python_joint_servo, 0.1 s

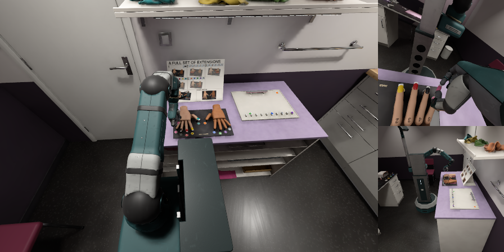R joints 98 55 73 91 -157, -32 -467 93, -23 11 -97, 44 90 -1, 10, tips 18 28 106, 18 62 108, 6 43 69. Torso joints 656. Base. Head -94 52. Camera -64 97 781, -4 -62 -78, -100 7 0
arm.servo_j([1.709, 0.967, 1.269, 1.586, -2.736])
arm.gripper.move(0.010)
arm.move_thumb(0.018, 0.028, 0.106)
arm.move_index(0.018, 0.062, 0.108)
arm.move_middle(0.006, 0.043, 0.069)
torso.move(0.656)
base.move(0.000, 0.000, 0.000)
head.move(-1.637, 0.901)

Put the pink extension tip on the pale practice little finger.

arm.servo_j([1.711, 0.968, 1.269, 1.586, -2.738])
arm.gripper.move(0.008)
arm.move_thumb(0.017, 0.028, 0.105)
arm.move_index(0.018, 0.060, 0.107)
base.move(0.014, 0.000, 0.001)
